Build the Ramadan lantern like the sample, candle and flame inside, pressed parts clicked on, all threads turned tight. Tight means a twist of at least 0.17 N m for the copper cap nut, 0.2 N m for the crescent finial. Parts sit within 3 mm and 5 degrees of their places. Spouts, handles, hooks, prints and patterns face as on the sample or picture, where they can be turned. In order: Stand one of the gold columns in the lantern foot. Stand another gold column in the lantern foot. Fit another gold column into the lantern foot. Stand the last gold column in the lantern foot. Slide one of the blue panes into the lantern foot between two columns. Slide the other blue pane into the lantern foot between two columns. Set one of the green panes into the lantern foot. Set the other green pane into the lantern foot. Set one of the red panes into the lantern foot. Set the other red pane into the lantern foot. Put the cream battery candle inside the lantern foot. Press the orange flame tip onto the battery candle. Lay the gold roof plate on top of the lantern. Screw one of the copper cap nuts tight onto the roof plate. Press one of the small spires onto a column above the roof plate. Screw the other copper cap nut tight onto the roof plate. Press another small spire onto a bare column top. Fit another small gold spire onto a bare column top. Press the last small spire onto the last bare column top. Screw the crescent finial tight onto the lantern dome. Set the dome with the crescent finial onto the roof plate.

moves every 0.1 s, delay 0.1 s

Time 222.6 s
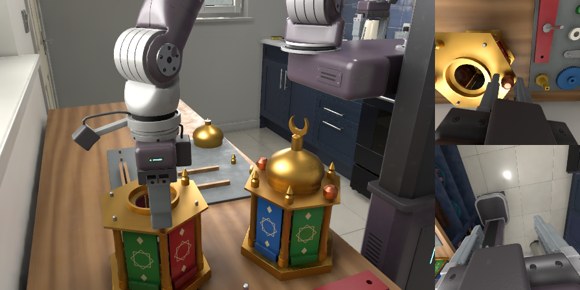C522 R625532556500600501592500539094e633422512 L480572359500600502522501402030e509465397

L500500501499494500500
hold
L501499501
L501499501500500500470
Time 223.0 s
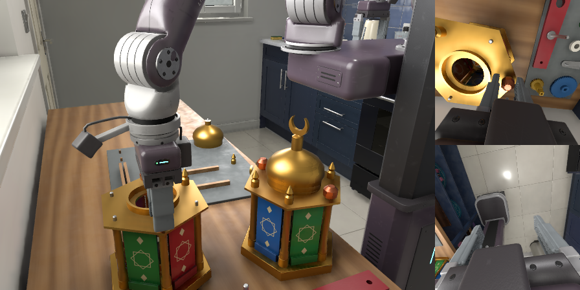C522 R625532556500600501592499539094e633422512 L480572358500600501532501405030e509465397

hold
hold
hold
L501499502500503500500
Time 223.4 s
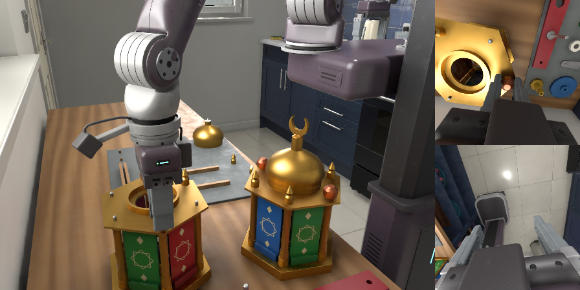C522 R625532556500600501592499539094e633422512 L480572358500600501532501405023e509465397

L501499502500513500500
L501499502500526500500
L501499502501540500500
L501499502501551500500
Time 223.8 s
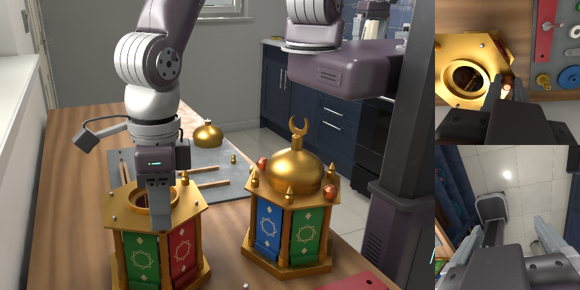C522 R625532556500600501592499539094e633422512 L480572358501600501506501400023e509465397

L501499502500556501500
L501499502501556501500
L501499502501557500500
L501499502500556500500
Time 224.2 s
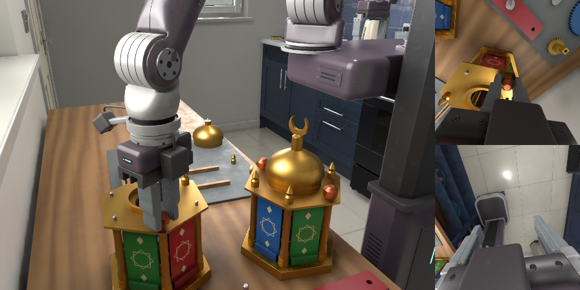C522 R625532556500600501592499539094e633422512 L480572358500600501431501428023e509465396

L501499502501556500500
L501499502501556500500
L501499502500557501500
L501499502501556500500
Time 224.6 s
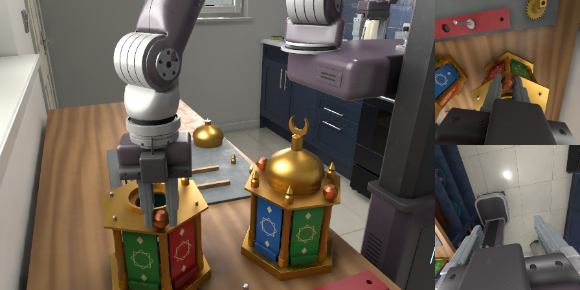C522 R625532556500600501592499539094e633422512 L480572358501600501400501503023e509465396

L501499502501557500500
L501499502501557501500
L501499502501557501500
L501499502501556501500
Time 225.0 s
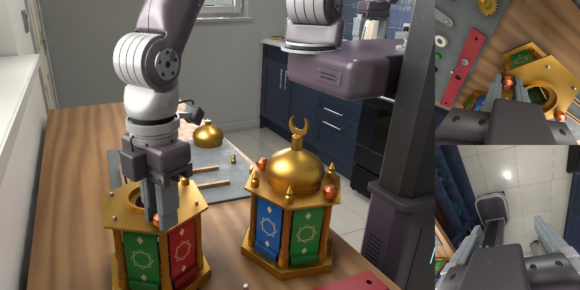C522 R625532556500600501592499539094e633422512 L480572358501600501436500577023e509465396

L501499502501556501500
L501499502501555501500
L501499502501556500500
L501499502501554500500
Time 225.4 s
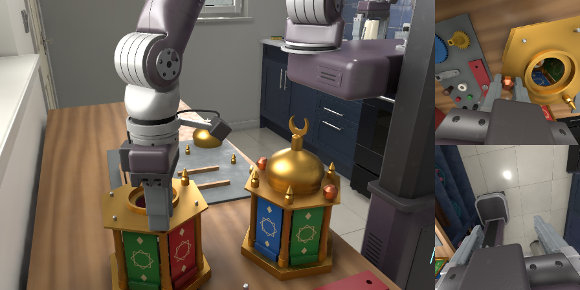C522 R625532556500600501592499539094e633422512 L480572358500600500515500599023e509465397

L501499502501540500500
L501499502501526500500
L501499502501520500500
L501499502501519500500
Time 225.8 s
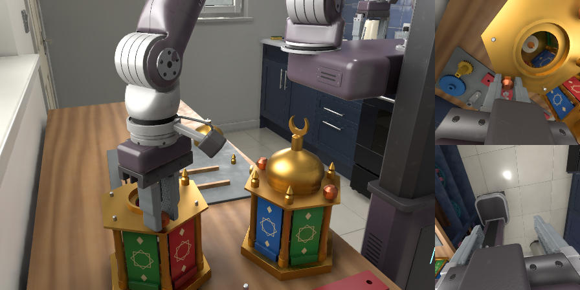C522 R625532556500600501592499539094e633422512 L480572358500600500564500577023e509465397

L501499502501519500500
L501499502501521500500
L501499502501534500500
L501499502501548500500
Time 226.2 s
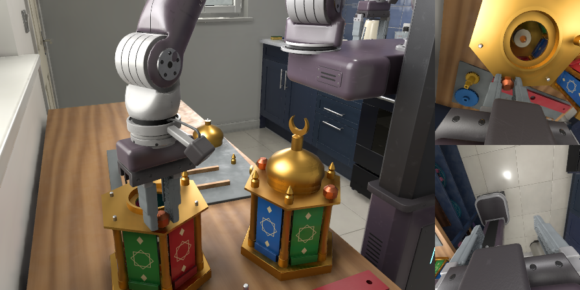C522 R625532556500600501592499539094e633422512 L480572358500600501585500553023e509465396

L501499502500555500500
L501499502500553500500
L501499502500537500500
L501499502500520500500
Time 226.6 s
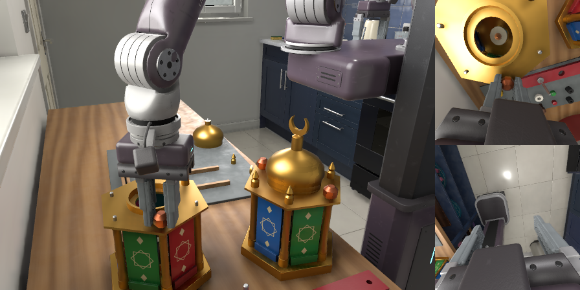C522 R625532556500600501592499539094e633422512 L480572358500600501598500480023e509465396

L501499502500512500500
L501499502500510500500
L501499502500510500500
L501499502500510500500
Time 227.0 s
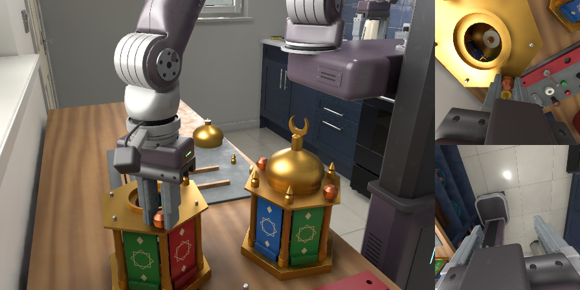C522 R625532556500600501592499539094e633422512 L480572358500600501592500462023e509465396

hold
hold
L501499502500500500500
hold
L501499502500500500510
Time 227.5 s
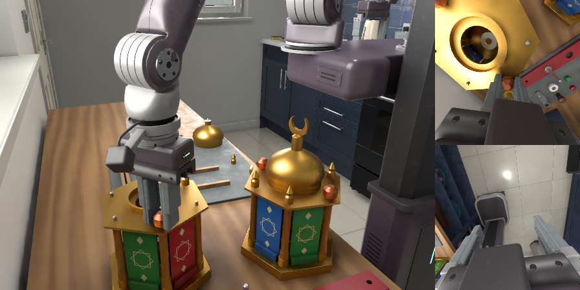C522 R625532556500600501592499539094e633422512 L480572358501600501589500455023e509465396

L501498502500500500507
L500496501500497500500
L500494500500486500500
L500494500500474500500
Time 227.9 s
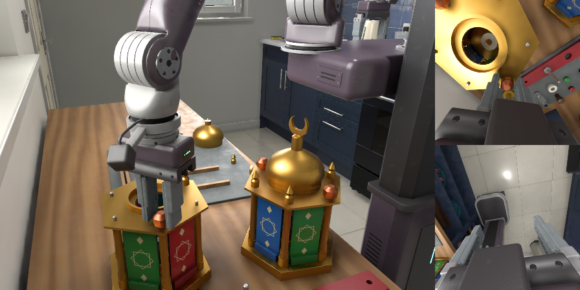C522 R625532556500600500592500539094e633422512 L480572359501600501591500459030e509465397

L501496500500460500500
L501498500500449500500
L501499501500445500500
L501499501500444499500
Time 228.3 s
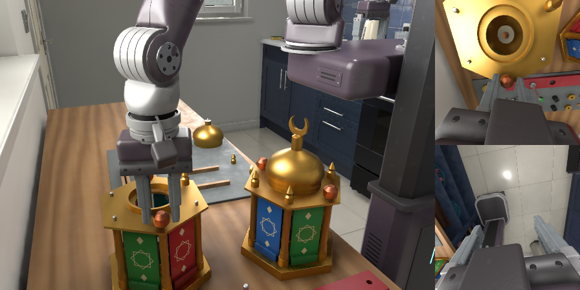C522 R625532556500600501592499539094e633422512 L480571358500600502598499520030e509464397

L501499501499443499500
L500499501499443499500
L500499501500444500500
L501499501500444500500
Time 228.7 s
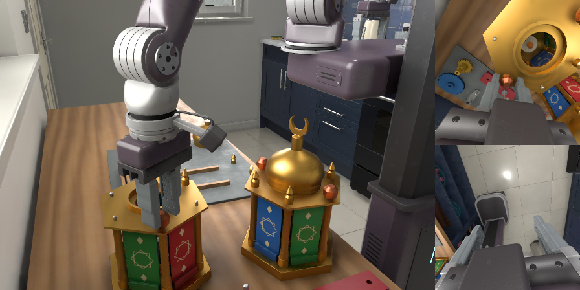C522 R625532556500600501592499539094e633422512 L480571358501600501550499587030e509464397

L501498501500444500500
L501498501500444499500
L501499501500444499500
L500499501500443500500
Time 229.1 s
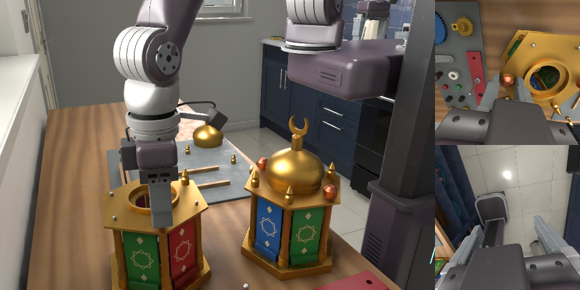C522 R625532556500600501592500539094e633422512 L480571358501600502469499595030e509464397

L500499501499443500500
L501499501499444499500
L501499501500444500500
L501499500500444500500
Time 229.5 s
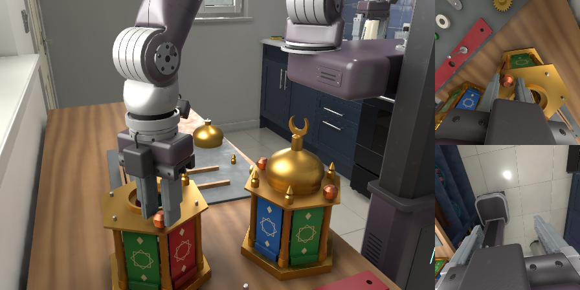C522 R625532556500600501592499539094e633422512 L480571358501600501408500540030e509464397

L501499501500444500500
L501499501500444500500
L501498501500444500500
L501498501500444499500
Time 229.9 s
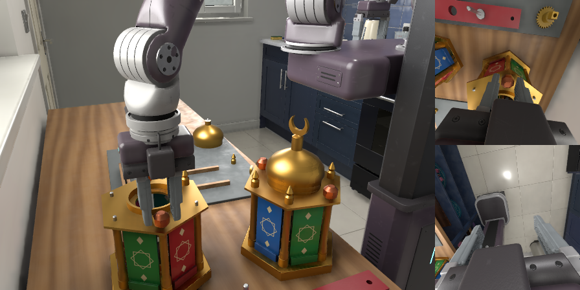C522 R625532556500600501592499539094e633422512 L480571358500600502405501469030e509464397

L501499501499444499500
L500499501499444500500
L500499501500444500500
L501499501500446500500
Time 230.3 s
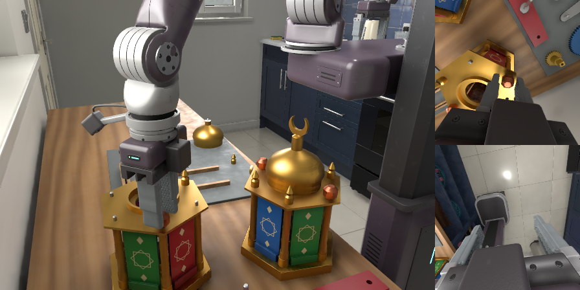C522 R625532556500600501592499539094e633422512 L480571358500600501470501405030e509464397

L501502501499455500500
L501505501499465500500
L501504501500481500500
hold
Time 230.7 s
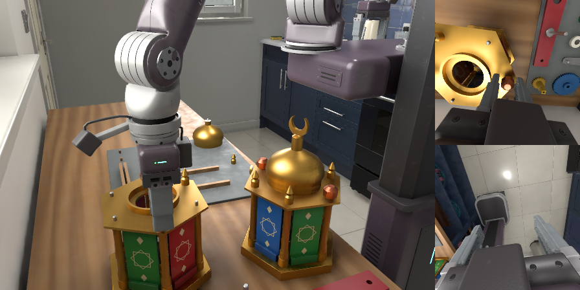C522 R625532556500600501592500539094e633422512 L480572358500600501530501405030e509465396

hold
L501499501500500500470
hold
hold
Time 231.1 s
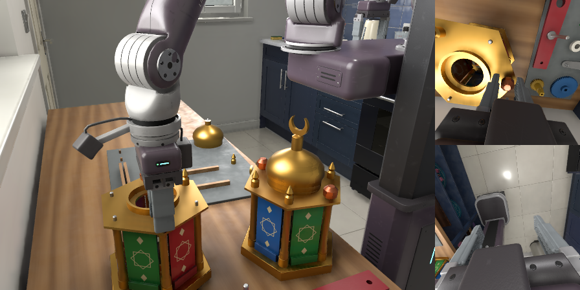C522 R625532556500600501592499539094e633422512 L480573358500600501532501405023e509465396

hold
L500499501500503500500
L500499501500513500500
L500499501500526500500
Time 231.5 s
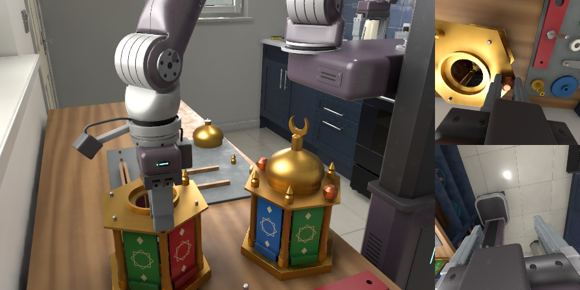C522 R625532556500600501592500539094e633422512 L480573358500600501528501404023e509465396

L500499501500541500500
L500499502500548500500
L500499502500539501500
L500499502500527501500
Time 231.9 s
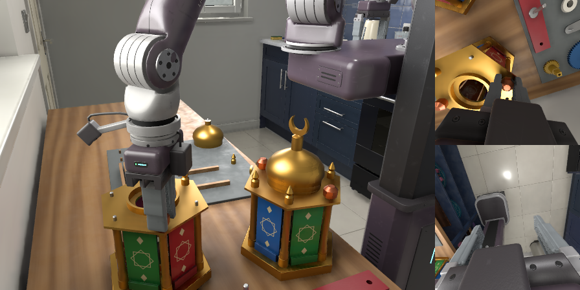C522 R625532556500600501592500539094e633422512 L480573358501600501470501405023e509466396

L500499502500520500500
L500499502500518500500
L500499502500518501500
L500499502500521501500
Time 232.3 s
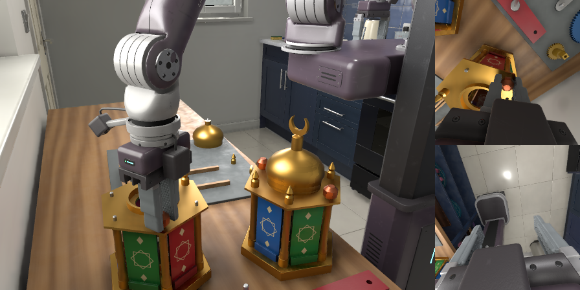C522 R625532556500600501592500539094e633422512 L480573358501600501442501418023e509466396

L500499502500534501500
L500499502501548501500
L501499502501555501500
L501499502501556501500
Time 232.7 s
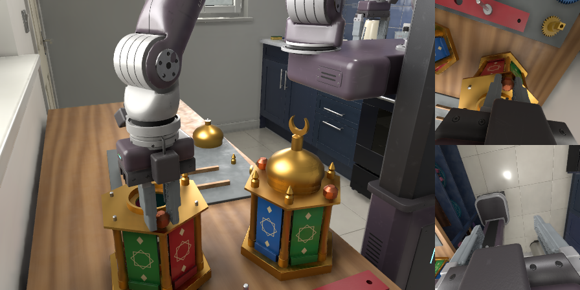C522 R625532556500600501592499539094e633422512 L480573358501600501407501463023e509466396

L501499502500556501500
L501499502500554501500
L501499502501540501500
L501499502501527501500
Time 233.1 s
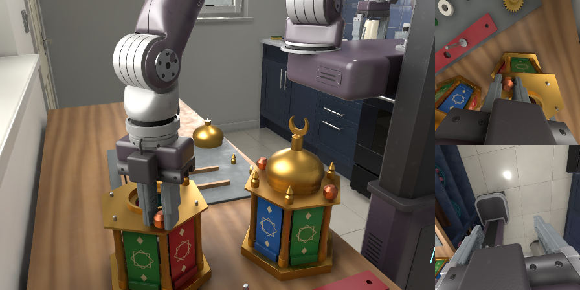C522 R625532556500600501592499539094e633422512 L480573358501600501408500540023e509466396

L501499502500520501500
L501499502500518501500
L501499502501518500500
L501499502501521500500
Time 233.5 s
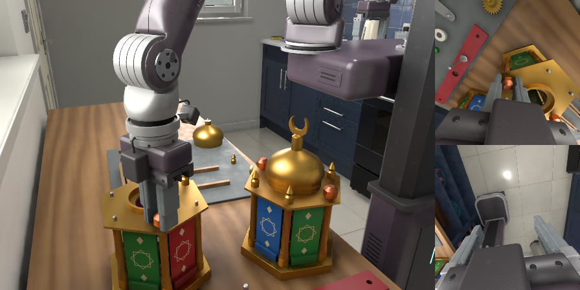C522 R625532556500600501592499539094e633422512 L480573358501600501425500566023e509466396

L501499502501534501500
L501499502501548501500
L501499502501555501500
L502499502501556501500
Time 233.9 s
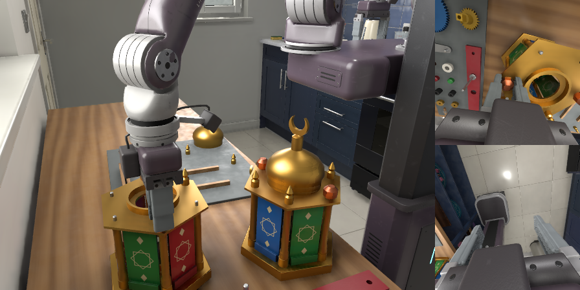C522 R625532556500600501592499539094e633422512 L480573358501600501472500596023e509466396

L502499502501556501500
L502499502501556500500
L502499502501555500500
L502499502501557500500
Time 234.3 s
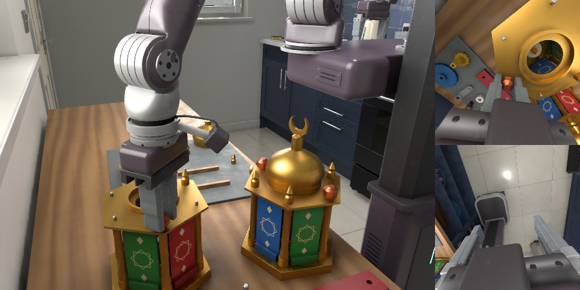C522 R625532556500600501592499539094e633422512 L480573358500600500553499585023e509465396

L501499501501556500500
L501499501501556500500
L501499501501556500500
L501499501501554500500
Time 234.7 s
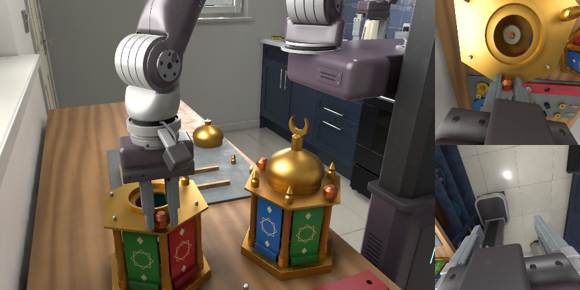C522 R625532556500600500592500539094e633422512 L480573358500600501599500517023e509465396

L501499501501545500500
L501499501500534500500
L501499501500519500500
L501499501500507500500
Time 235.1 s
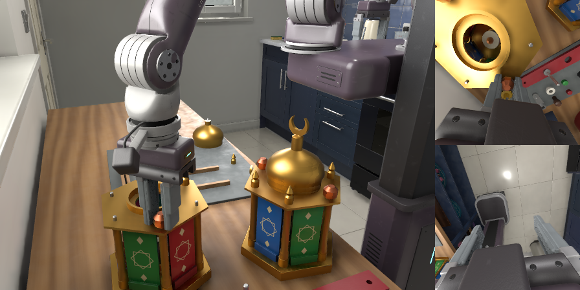C522 R625532556500600501592499539094e633422512 L480573358500600501591500458023e509466396

hold
hold
L501498501500500500510
L501496501500498500507
L501494501500487500500
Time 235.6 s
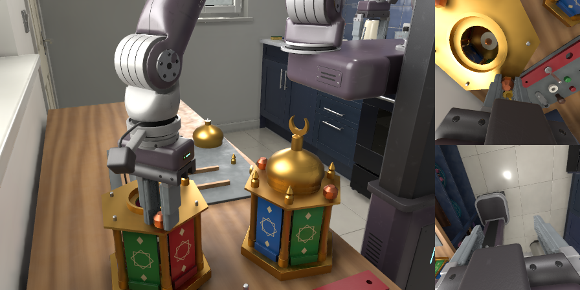C522 R625532556500600501592499539094e633422512 L480573358501600501590500456033e509466396

L500494501500474500500
L500496501500460500500
L501498501500449500500
L501499501500444499500
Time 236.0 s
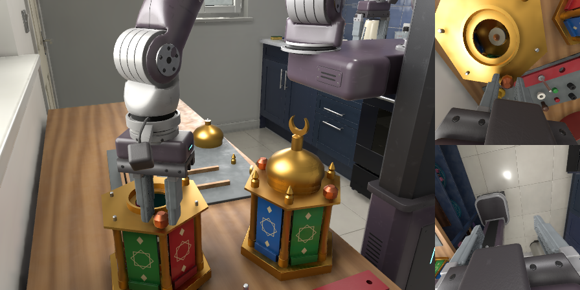C522 R625532556500600501592499539094e633422512 L480571358500600501600500490030e509464397

L501499501500443499500
L500499501499444499500
L501499501499444500500
L501499501500444500500
